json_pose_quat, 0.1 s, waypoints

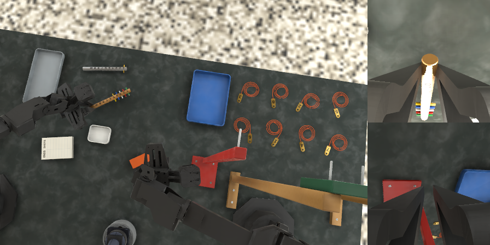R 249 -134 182, 28 -15 -95, 95 16 25, 9. L 420 150 31, 22 -37 -90, 86 52 0, 13. Camera 247 -185 965, 16 1 -99, 9 -100 0
{"right": {"position": [0.249, -0.134, 0.182], "rotation": [0.156, 0.648, 0.744, 0.034], "gripper": 0.009}, "left": {"position": [0.420, 0.150, 0.031], "rotation": [0.191, 0.479, 0.850, -0.108], "gripper": 0.013}}

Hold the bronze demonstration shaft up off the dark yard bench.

{"right": {"position": [0.286, -0.133, 0.160], "rotation": [0.234, 0.613, 0.754, 0.043]}, "left": {"position": [0.419, 0.150, 0.046], "rotation": [0.191, 0.478, 0.851, -0.106], "gripper": 0.009}}
